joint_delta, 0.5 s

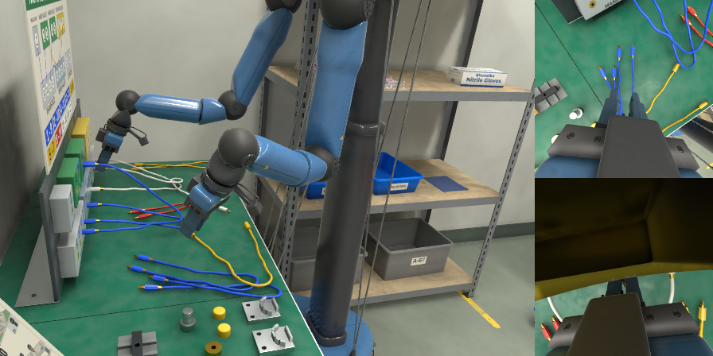R joints 1 17 80 1 -73 -1, 633 -219 71, 42 1 -91, 0 -100 -1, 11. L joints 35 -2 118 28 -107 -66, 421 335 146, 34 -31 -89, -67 -74 0, 24. Torso joints 737. Base. Camera 528 1147 613, -29 -87 -39, -96 28 7

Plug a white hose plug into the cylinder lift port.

R498499499497516501489 L499502497499501501500 B500500500
